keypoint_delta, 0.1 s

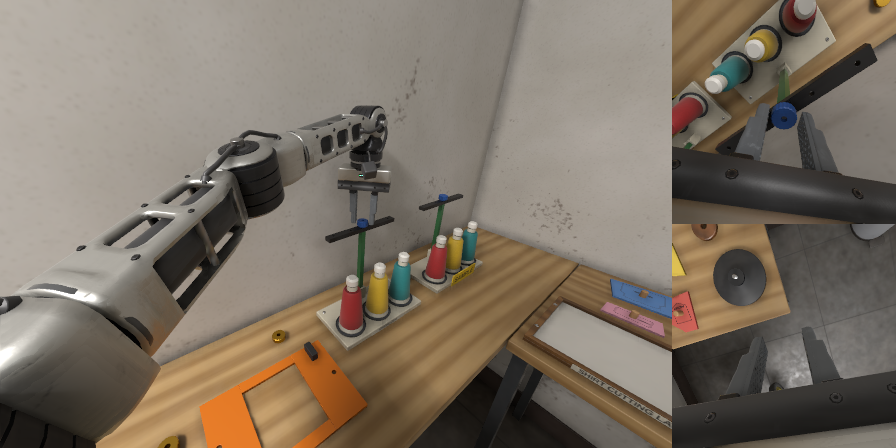R 772 255 -138, 22 97 14, 51 0 -86, 38. L 63 240 550, 0 100 0, -97 0 25, 31. Base. Head 35 25. Camera 1266, 0 42 91, 100 0 0

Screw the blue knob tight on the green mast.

R500500500 L500500500492500474508500526 B500500500
